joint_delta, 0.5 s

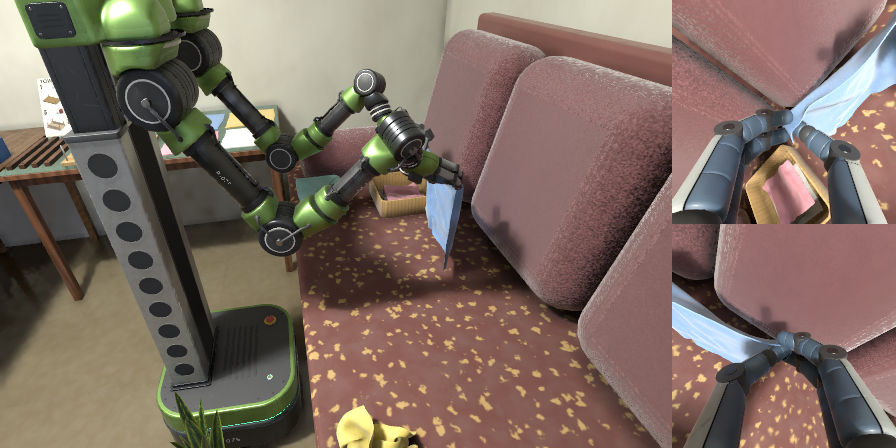R joints 8 26 109 38 -109 44, 702 -220 995, 84 7 -55, 40 -76 52, 0, tips 0 -2 143, 12 1 146, -12 2 147. L joints -15 30 104 29 -106 46, 698 8 993, 80 -21 -57, -56 -59 -58, 0, tips 0 12 146, 12 1 139, -12 0 140. Torso joints 519. Base. Camera 322 -1043 1454, 9 83 -55, 99 -14 -5

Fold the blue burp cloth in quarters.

R507427514494494490500t500522486i500482489m500480488 L495429514510505504500t500497499i500504498m500502499 B500500500
